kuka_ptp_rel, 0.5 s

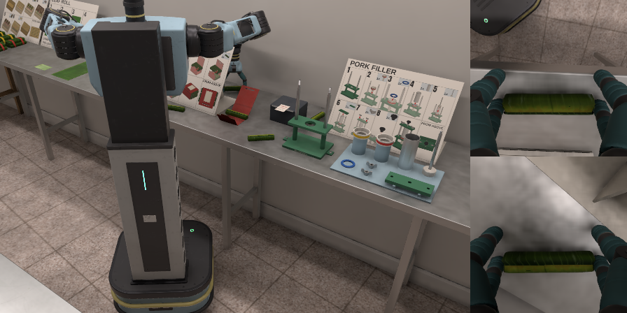R joints 91 45 -122 72 104 -68 -69, 512 -332 802, -13 -1 -99, -2 100 0, 92, tips 19 -55 133, 19 53 134, -19 59 133, -19 -59 133. L joints 93 32 -122 113 79 -61 -40, 377 99 800, 0 0 -100, 56 83 0, 92, tips 19 55 133, 19 -53 134, -19 -59 133, -19 59 133. Torso joints 686. Base. Camera -1347 -265 1639, 83 -3 -55, -4 -100 0

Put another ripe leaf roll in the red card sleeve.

R: PTP_REL {A1 0.08, A2 0.09, A3 -0.02, A4 0.19, A5 -0.06, A6 0.00, A7 0.11}
R: GRIP(43.0)
R: SET_thumb({thumb_x 0.0, thumb_y 26.6, thumb_z 1.4})
R: SET_index({index_x 0.0, index_y -39.3, index_z 0.9})
R: SET_middle({middle_x 0.0, middle_y -38.4, middle_z 1.5})
R: SET_ring({ring_x 0.0, ring_y 38.3, ring_z 1.5})
L: PTP_REL {A1 -0.06, A2 -0.05, A3 -0.03, A4 -0.02, A5 -0.09, A6 0.05, A7 0.07}
L: GRIP(84.2)
L: SET_thumb({thumb_x 0.0, thumb_y -2.5, thumb_z 0.7})
L: SET_index({index_x 0.0, index_y 3.5, index_z 0.7})
L: SET_middle({middle_x 0.0, middle_y 0.8, middle_z 0.7})
L: SET_ring({ring_x 0.0, ring_y -0.6, ring_z 0.6})
